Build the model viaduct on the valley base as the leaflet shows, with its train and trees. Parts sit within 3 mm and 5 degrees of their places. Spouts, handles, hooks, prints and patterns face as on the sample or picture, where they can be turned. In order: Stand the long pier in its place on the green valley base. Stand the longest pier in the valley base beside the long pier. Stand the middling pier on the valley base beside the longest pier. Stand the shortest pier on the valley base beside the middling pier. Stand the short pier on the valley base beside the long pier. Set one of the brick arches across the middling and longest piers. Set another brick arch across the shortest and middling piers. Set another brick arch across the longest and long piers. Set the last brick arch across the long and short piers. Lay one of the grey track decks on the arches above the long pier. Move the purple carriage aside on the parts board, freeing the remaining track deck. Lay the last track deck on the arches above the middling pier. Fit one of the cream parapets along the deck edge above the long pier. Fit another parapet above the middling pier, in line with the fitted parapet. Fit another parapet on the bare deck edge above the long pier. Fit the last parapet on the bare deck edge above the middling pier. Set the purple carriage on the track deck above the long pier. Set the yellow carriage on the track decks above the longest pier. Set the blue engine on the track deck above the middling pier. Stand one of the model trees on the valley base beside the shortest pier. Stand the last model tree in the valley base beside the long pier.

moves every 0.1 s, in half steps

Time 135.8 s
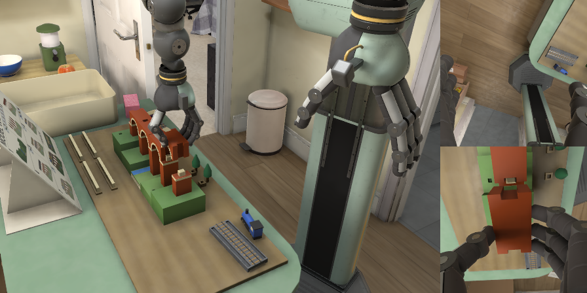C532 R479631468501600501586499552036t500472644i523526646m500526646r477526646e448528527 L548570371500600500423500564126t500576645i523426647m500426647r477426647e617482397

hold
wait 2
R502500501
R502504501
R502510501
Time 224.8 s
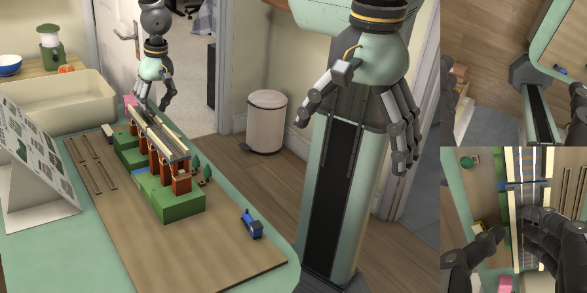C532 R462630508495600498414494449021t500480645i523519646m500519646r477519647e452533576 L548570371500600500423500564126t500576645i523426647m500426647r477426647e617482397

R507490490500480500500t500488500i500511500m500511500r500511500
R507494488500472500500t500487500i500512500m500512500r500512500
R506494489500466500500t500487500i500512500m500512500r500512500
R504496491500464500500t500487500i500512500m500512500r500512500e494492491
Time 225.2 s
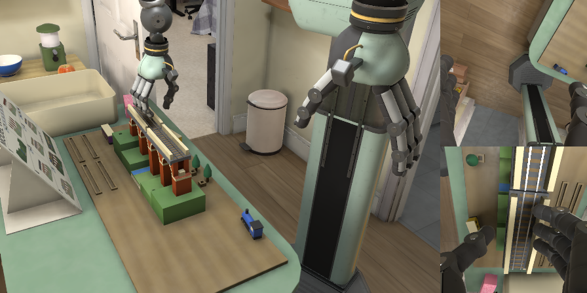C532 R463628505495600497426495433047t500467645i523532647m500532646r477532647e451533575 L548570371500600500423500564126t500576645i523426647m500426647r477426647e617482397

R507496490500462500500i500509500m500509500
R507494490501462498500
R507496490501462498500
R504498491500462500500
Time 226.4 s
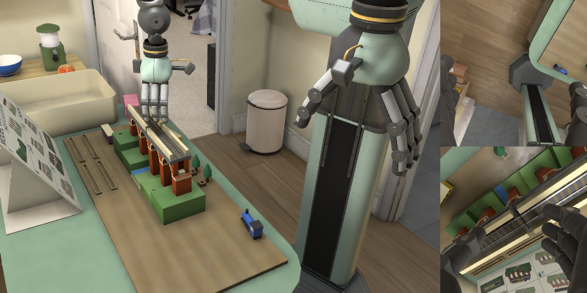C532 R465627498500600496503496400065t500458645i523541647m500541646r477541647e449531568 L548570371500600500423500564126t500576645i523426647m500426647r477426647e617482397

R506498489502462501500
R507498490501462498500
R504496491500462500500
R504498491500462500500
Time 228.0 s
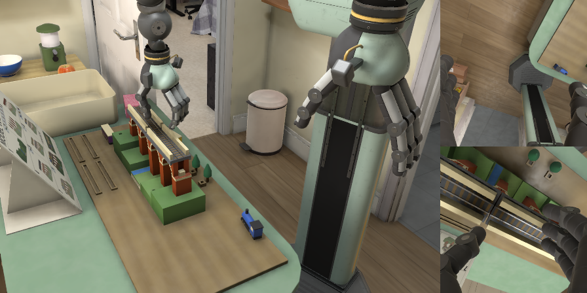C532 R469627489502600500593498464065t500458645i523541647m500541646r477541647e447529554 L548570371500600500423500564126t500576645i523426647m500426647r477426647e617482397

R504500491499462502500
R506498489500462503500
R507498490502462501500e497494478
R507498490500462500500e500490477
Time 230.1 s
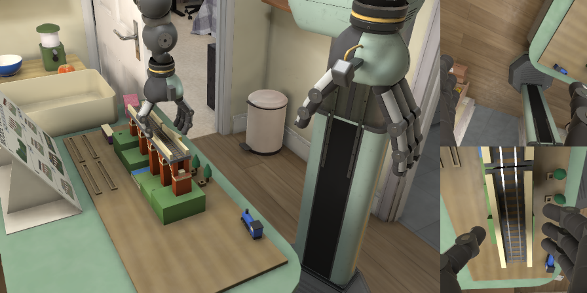C532 R471631480501600500586499552065t500458645i523541647m500541646r477541647e446529543 L548570371500600500423500564126t500576645i523426647m500426647r477426647e617482397

R488500526e499494524
R483504535
R478510541500502500500
R476518547
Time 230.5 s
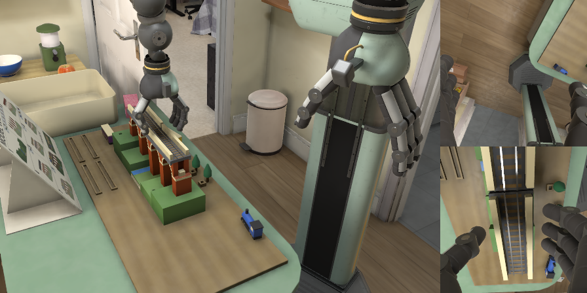C532 R467632487501600500586499551065t500458645i523541647m500541646r477541647e446529550 L548570371500600500423500564126t500576645i523426647m500426647r477426647e617482397

R478522541
R484524531
R491522518
R496520512
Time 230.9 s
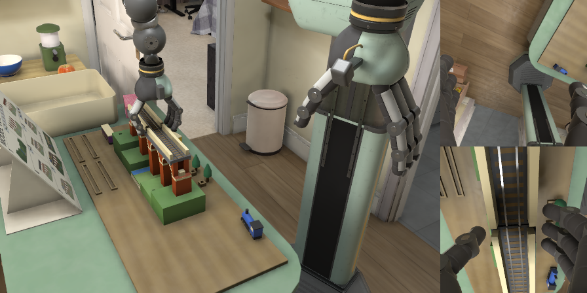C532 R463638494501600500586499551065t500458645i523541647m500541646r477541647e447531557 L548570372500600500423500564126t500576645i523426647m500426647r477426647e617482397

R500514507
R502508504
R506502502
R508500503
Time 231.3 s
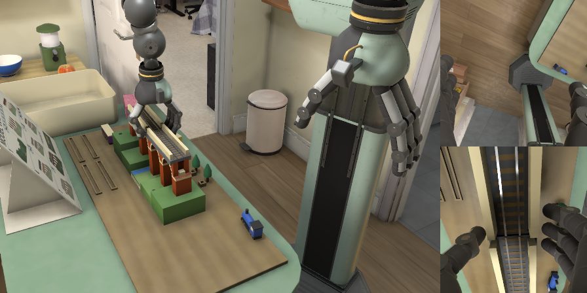C532 R463640495501600501586499551065t500458645i523541647m500541646r477541647e447533558 L548570371500600500423500564126t500576645i523426647m500426647r477426647e617482397

R508498503
R508498503
R508498503
hold
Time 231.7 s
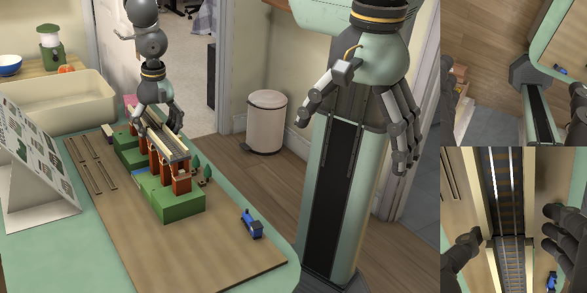C532 R464640495501600500586499551065t500458645i523541647m500541646r477541647e447533558 L548570371500600500423500564126t500576645i523426647m500426647r477426647e617482397

R503498502
hold
hold
R500498500
R497494498
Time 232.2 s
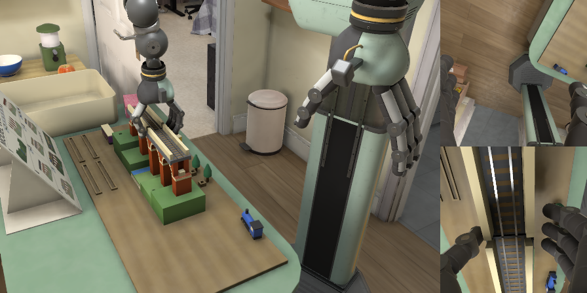C532 R464640495501600501586499551065t500458645i523541647m500541646r477541647e447533558 L548570371500600500423500564126t500576645i523426647m500426647r477426647e617482397

R497480498
R500466500
R502456501
R502454501
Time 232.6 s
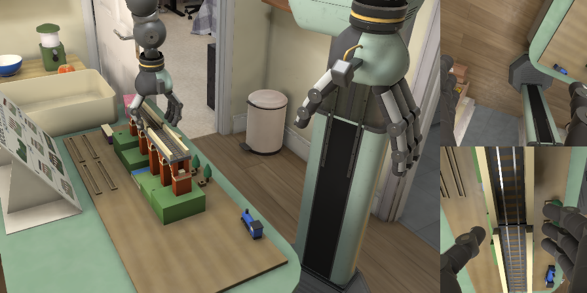C532 R463633495501600500586499551065t500458645i523541647m500541646r477541647e447530560 L548570371500600500423500564126t500576645i523426647m500426647r477426647e617482397

R503468500
hold
hold
hold
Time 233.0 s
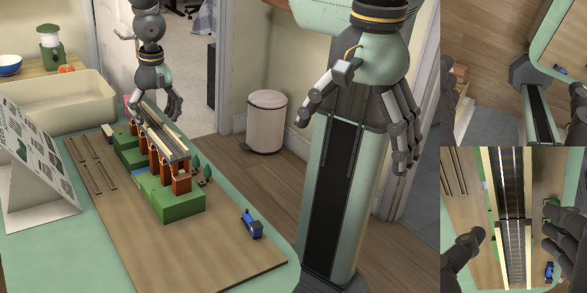C532 R463630495501600501586499551065t500458645i523541647m500541646r477541647e447529560 L548570371500600500423500564126t500576645i523426647m500426647r477426647e617482397

hold
R502490504t500502500i500498500m500498500r500498500
R500484507t500505500i500495500m500495500r500495500
R484486521t500509500i500491500m500491500r500491500
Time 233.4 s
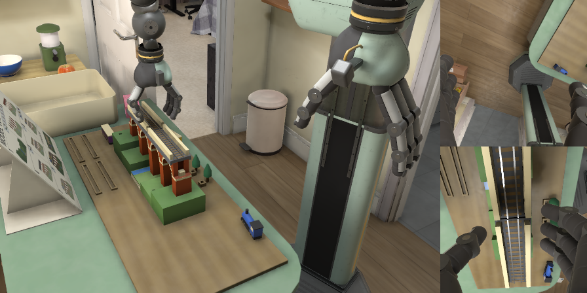C532 R463628496501600500586499551060t500460645i523538647m500538646r477538647e448529561 L548570371500600500423500564126t500576645i523426647m500426647r477426647e617482397

R465490539t500511500i500489500m500489500r500489500e511492539
R449494557i500493500m500493500r500493500
R439496569501500498500t500506499i500497500m500497500
R433496577t500501500i500499500
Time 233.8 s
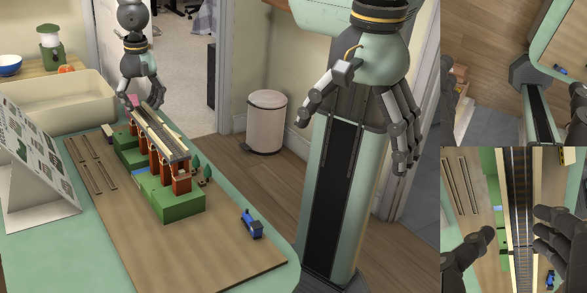C532 R451628509502600501586498551043t500469645i523530647m500530646r477530647e451529574 L548570371500600500423500564126t500576645i523426647m500426647r477426647e617482397

R432496576501500498500t500503500i500496500m500496500r500496500
R428500578t500504500i500497500m500498500r500497500
R429506577501502498500t500513497i500494499m500494499r500493499
R433516575t500502500i500498500m500498500r500498500
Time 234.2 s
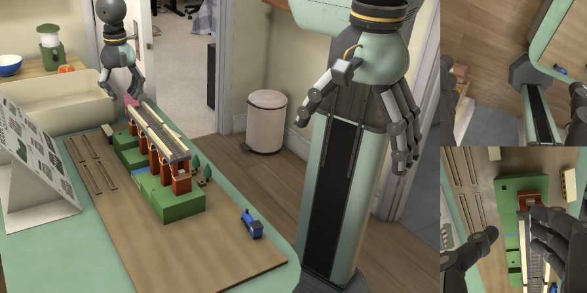C532 R435629525504600501586496550033t500476644i523526646m500526646r477525646e457531587 L548570372500600500423500564126t500576645i523426647m500426647r477426647e617482397

R433526575503500500500t500504499i500497499m500497499r500497499
R439542569t500497501i500500501m500500501r500501500
R444556563t500497501
R453570552502500501500
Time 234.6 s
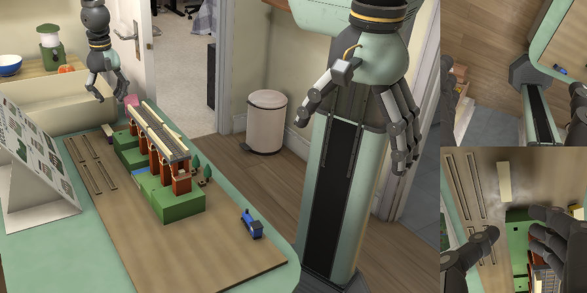C532 R421639540504600502586495550034t500474644i523525647m500526647r477525646e459533591 L548570372500600500423500564126t500576645i523426647m500426647r477426647e617482397

R464580540
R479578524
R489574514
R496560505
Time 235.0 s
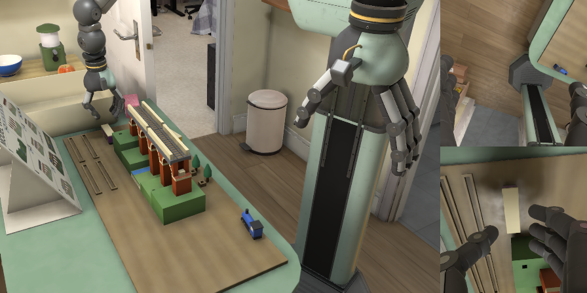C532 R417656545504600503586495551035t500473645i523525647m500526647r477525646e456536584 L548570371500600500423500564126t500576645i523426647m500426647r477426647e617482397

R503548502
R503532500
R503516500
R503506500
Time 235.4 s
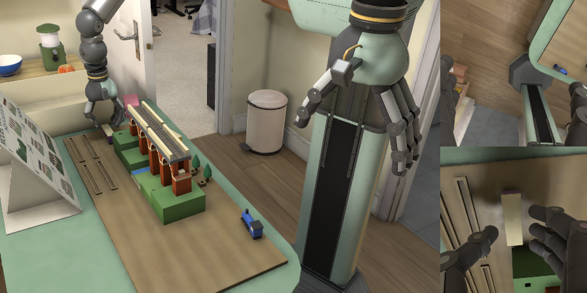C532 R417663545504600503586495550035t500473645i523525647m500526647r477525646e454539580 L548570371500600500423500564126t500576645i523426647m500426647r477426647e617482397

hold
hold
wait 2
R503504500
R503512500498502499500
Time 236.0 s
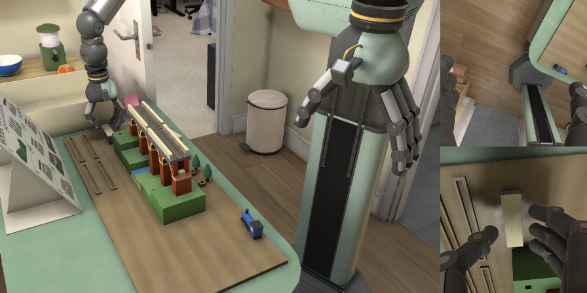C532 R417664544504600503586495550035t500473645i523525647m500526647r477525646e454539580 L548570372500600500423500564126t500576645i523426647m500426647r477426647e617482397

R503522500
R503528500500500500500
R503524502
R503514500
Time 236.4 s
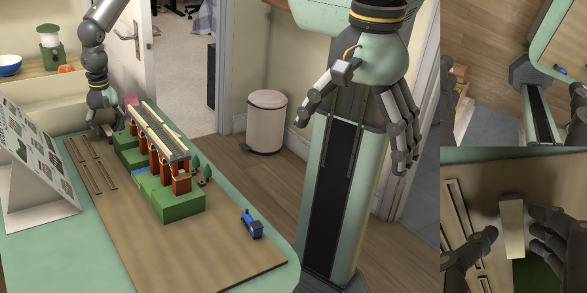C532 R417670545505600503586495550035t500473645i523525647m500526647r477525646e453542577 L548570371500600500423500564126t500576645i523426647m500426647r477426647e617482397

hold
hold
hold
hold
R502498501t500502500i500497499m500498499r500499500
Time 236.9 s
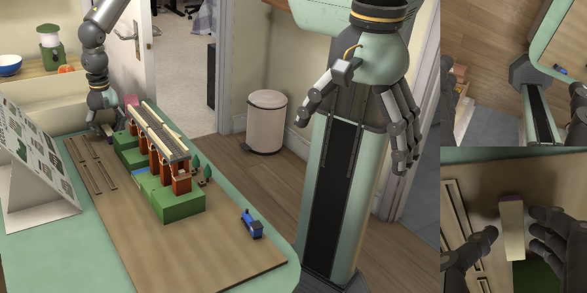C532 R417670544505600502586495550035t500473645i523525647m500526647r477525646e453542576 L548570372500600500423500564126t500576645i523426647m500426647r477426647e617482397

Rt500505500i500494499m500494499r500496500
Rm500495500
Rt500505500i500495500m500496500r500496500
Rt500505500i500496500m500496500r500496500
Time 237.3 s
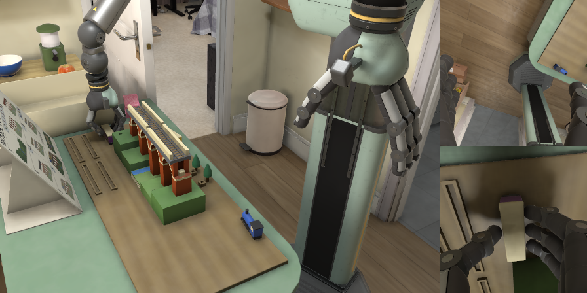C532 R417670545505600502586495550025t500478645i523519646m500520646r477521646e453542576 L548570371500600500423500564126t500576645i523426647m500426647r477426647e617482397

Rt500505500i500496500m500495500r500496500
Rt500505500i500495500r500496500
Rt500499500i500498500m500501500r500496500
Rt500504499m500498500r500499500
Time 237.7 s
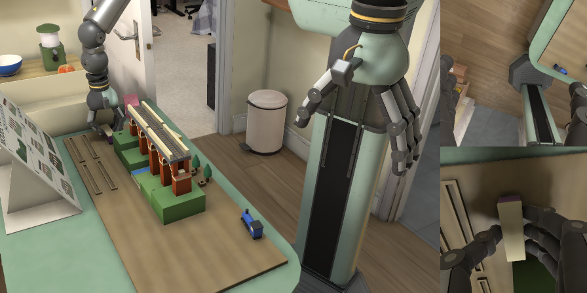C532 R417670545505600502586495550021t500479645i523517647m500518647r477518647e453542576 L548570371500600500423500564126t500576645i523426647m500426647r477426647e617482397

Rt500512495i500495498m500494498r500496498
Rt500520492i500491497m500490497r500492497
Rt500521490i500489496m500489496r500490496
Rt500520491m500488496r500489497
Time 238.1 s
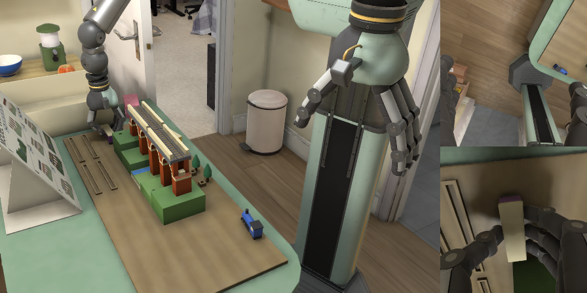C532 R417670545505600502586495550017t500482644i523517647m500518647r477518646e453542576 L548570371500600500423500564126t500576645i523426647m500426647r477426647e617482397

Ri500488496
hold
Rr500489496
hold
R503496500
R503488500
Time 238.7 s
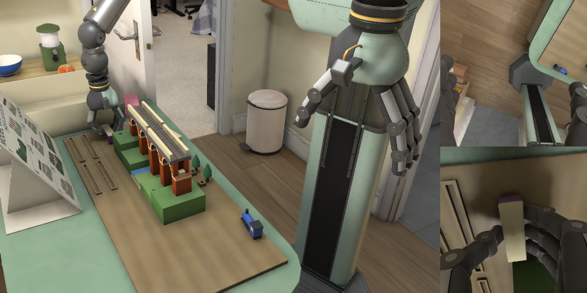C532 R417670545505600502586495550017t500482644i523517647m500517647r477518646e453542576 L548570371500600500423500564126t500576645i523426647m500426647r477426647e617482397

R503478500
R503462500
R506446499
R508428493
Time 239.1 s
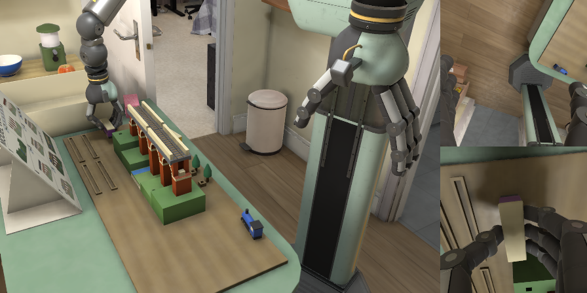C532 R417663544504600502586495550017t500482644i523517647m500517647r477518646e454539581 L548570371500600500423500564126t500576645i523426647m500426647r477426647e617482397

R513410487
R520398480
R527396475
R535398464
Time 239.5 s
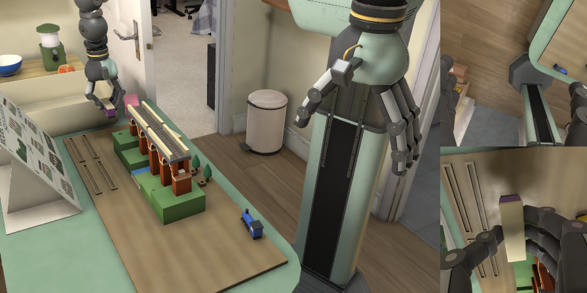C532 R420642540504600502586495550017t500482644i523517647m500517647r477518646e458534589 L548570372500600500423500564126t500576645i523426647m500426647r477426647e617482397

R541406453501500498500
R549420442
R557438435501502498500
R566462424
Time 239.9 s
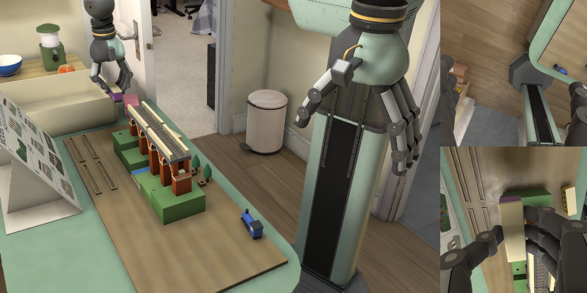C532 R430625528504600503587495549017t500482644i523517647m500517647r477518646e458532589 L548570371500600500423500564126t500576645i523426647m500426647r477426647e617482397

R570482418
R573494415501500496500e469490436
R574498413e468486427
R575498412e470480417
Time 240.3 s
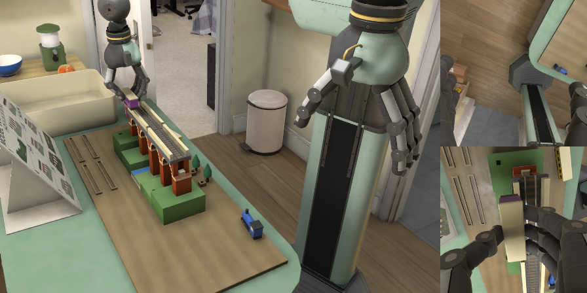C532 R445623510506600503587493549017t500482644i523517647m500517647r477518646e452530577 L548570371500600500423500564126t500576645i523426647m500426647r477426647e617482397

R576498414e472472411
R577498413500502500500e475470401
R573500418
R567500423500502497500
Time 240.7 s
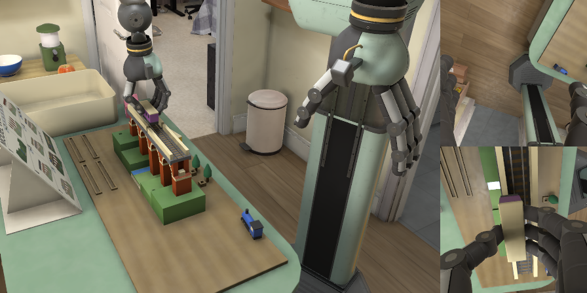C532 R461624491506600504587493548017t500482644i523517647m500517647r477518646e447525557 L548570371500600500423500564126t500576645i523426647m500426647r477426647e617482397

R561500431
R553500440
R544504453
R527514471
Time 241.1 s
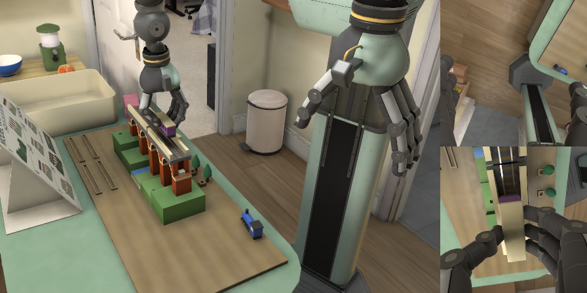C532 R472624478507600504588492548017t500482644i523517647m500517647r477518646e446526540 L548570371500600500423500564126t500576645i523426647m500426647r477426647e617482397

R511524489
R504524498
R502516501
Rt500519492i500488495
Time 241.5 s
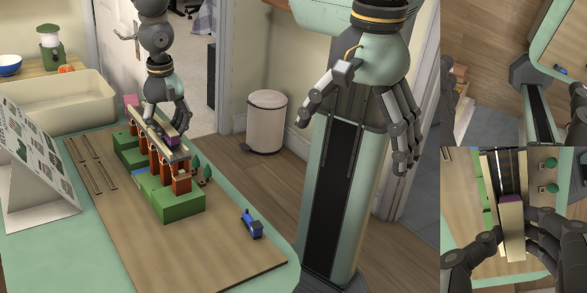C532 R474629476507600504588492548017t500482644i523517647m500517647r477518646e446528537 L548570371500600500423500564126t500576645i523426647m500426647r477426647e617482397

R502500501
R502498501
hold
hold
R502500501
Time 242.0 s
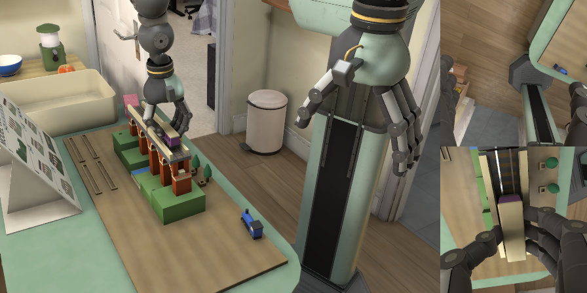C532 R474630476507600504587492548017t500482644i523516646m500517646r477518646e446528538 L548570371500600500423500564126t500576645i523426647m500426647r477426647e617482397

R502504501502500501500e501498488
R502506501e502494484
R502504501e502502491
R503504502e500504497
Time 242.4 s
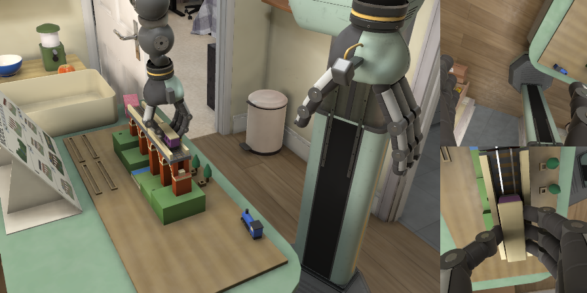C532 R474631476506600504588492548017t500482644i523516646m500517646r477518646e447528536 L548570371500600500423500564126t500576645i523426647m500426647r477426647e617482397

R504508505
R502502501
hold
hold
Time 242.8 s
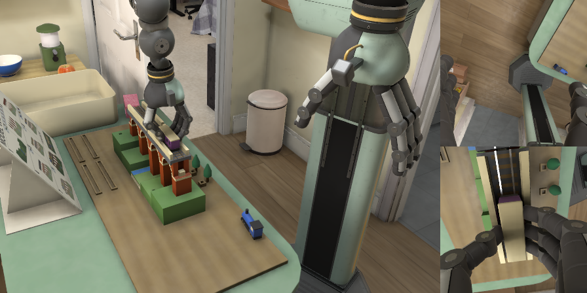C532 R474632476507600504588492548017t500482644i523516646m500517646r477518646e446529536 L548570371500600500423500564126t500576645i523426647m500426647r477426647e617482397

Rt500514495i500491497m500491497r500492497
Rt500505498i500497499m500497499r500497499
Rt500499500i500501500m500501500r500501500
hold
Ri500501500m500501500r500501500
Rt500499500i500501500m500501500r500501500
Rt500497500i500503500m500503500r500503500
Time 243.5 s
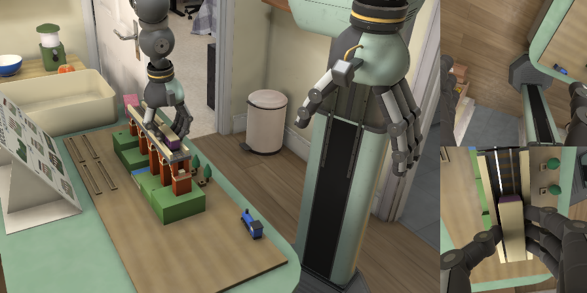C532 R474632476507600504588492548022t500480645i523519647m500519647r477520646e446529536 L548570371500600500423500564126t500576645i523426647m500426647r477426647e617482397

Rt500496500i500503500m500504500r500504500
Ri500503500r500502500
Ri500502500
hold
R503490502t500499500i500501500
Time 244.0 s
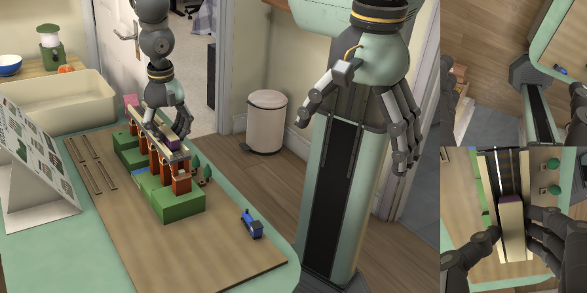C532 R474632476507600504588492548029t500476645i523522647m500523647r477523646e446529536 L548570371500600500423500564126t500576645i523426647m500426647r477426647e617482397

R503480502
R503464502
R502456507e501466506
R499460527500498500500e503460520
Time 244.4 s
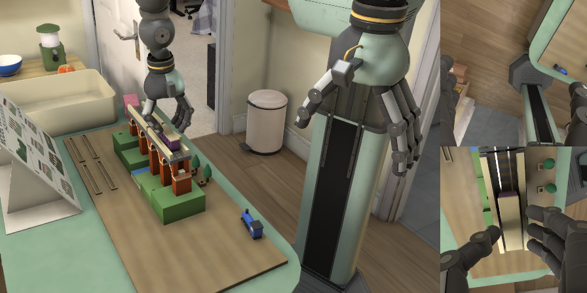C532 R474625477506600504588492548030t500476645i523523647m500523647r477523646e447525538 L548570371500600500423500564126t500576645i523426647m500426647r477426647e617482397

R497474550500494500500e499474547
R494488576499492502500
R491498594499490502500
R491506601500488500500
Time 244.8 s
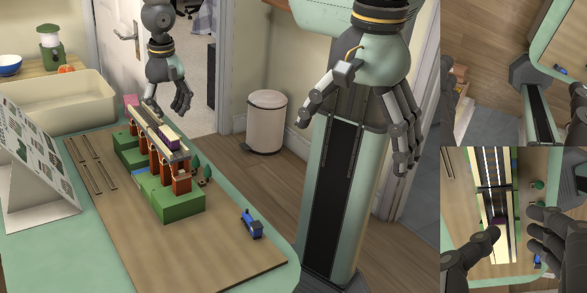C532 R472622492506600504585493553030t500476645i523523647m500523647r477523646e447522554 L548570371500600500423500564126t500576645i523426647m500426647r477426647e617482397

R491512604500486500500
R491520604500486500500
R492526600499488502500
R493534598500488503500
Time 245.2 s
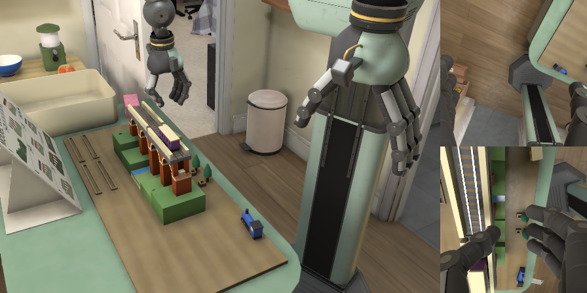C532 R470626514505600503579494561030t500476645i523523647m500523647r477523646e453529578 L548570371500600500423500564126t500576645i523426647m500426647r477426647e617482397

R494540596502488501500
R494550591500490500500
R494560584499490502500
R494570571500492503500
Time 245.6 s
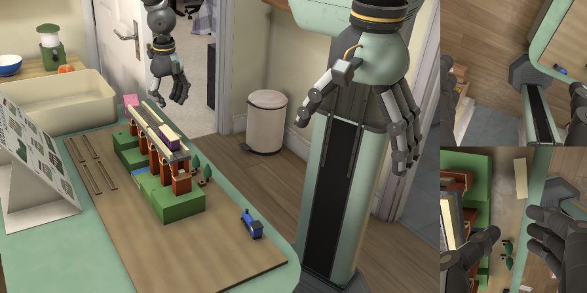C532 R468638533505600503574494567030t500476645i523523647m500523647r477523646e464535598 L548570372500600500423500564126t500576645i523426647m500426647r477426647e617482397

R495578556502494501500
R496578538
R499570517499498502500
R502560507
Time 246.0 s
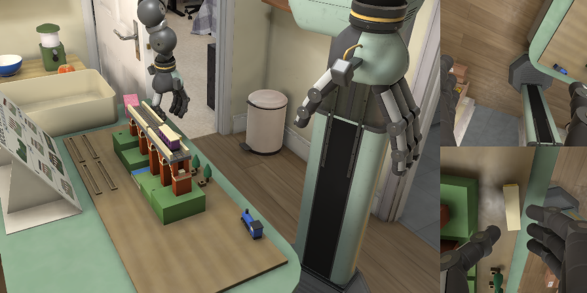C532 R467655542504600504572494569030t500476645i523523647m500523647r477523646e465536598 L548570371500600500423500564126t500576645i523426647m500426647r477426647e617482397

R503548502
R503530500
R503516500
R504506501
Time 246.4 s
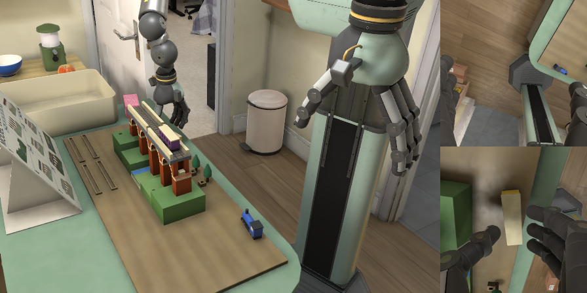C532 R467663543504600504572495570030t500476645i523523647m500523647r477523646e461537594 L548570371500600500423500564126t500576645i523426647m500426647r477426647e617482397

hold
hold
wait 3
R501498498
hold
